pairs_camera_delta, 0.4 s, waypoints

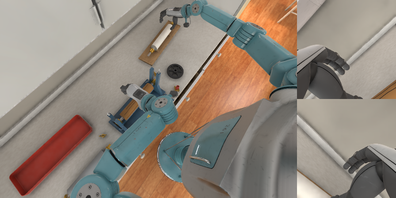R 113 -468 868, -24 21 95, -81 -58 -8, 63, tips 15 8 124, 21 85 125, 4 86 125. L -64 -10 607, -23 18 96, 75 65 6, 62, tips 15 -8 125, 21 -86 125, 5 -85 126. Base. Camera 801, 1 -35 -93

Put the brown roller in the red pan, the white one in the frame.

R: position x=-3 y=-13 z=+2 rotation rx=+0.6 ry=-0.3 rz=+0.1 grip=+1 thumb thumb_x=+0 thumb_y=+0 thumb_z=+0 index index_x=+0 index_y=+0 index_z=+0 middle middle_x=+0 middle_y=+0 middle_z=+0 | L: position x=+15 y=-16 z=+19 rotation rx=+0.3 ry=-0.2 rz=+0.2 thumb thumb_x=+0 thumb_y=+0 thumb_z=+0 index index_x=+0 index_y=+0 index_z=+0 middle middle_x=+0 middle_y=-1 middle_z=+0 | base forward=+0 left=+0 turn_left=+0.0
